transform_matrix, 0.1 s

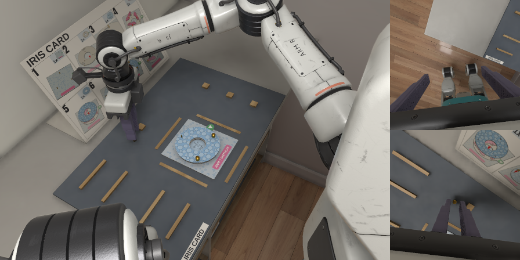R 475 -475 44, 0 0 -100, -8 -100 0, 21. L 357 18 270, 0 0 -100, 0 -100 0, 128. Base. Camera 292 77 718, 2 -63 -77, -100 -1 -2
right matrix: 0.996 -0.085 0.005 0.475 -0.085 -0.996 0.003 -0.475 0.005 -0.003 -1.000 0.044; gripper: 0.021
left matrix: 1.000 0.000 0.000 0.357 0.000 -1.000 -0.001 0.018 0.000 0.001 -1.000 0.270; gripper: 0.128
base: 0.000 0.000 0.000

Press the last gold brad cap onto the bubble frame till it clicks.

right matrix: 0.996 -0.085 0.004 0.475 -0.085 -0.996 0.002 -0.474 0.004 -0.003 -1.000 0.028
left matrix: 1.000 0.000 0.000 0.358 0.000 -1.000 -0.001 0.018 0.000 0.001 -1.000 0.270
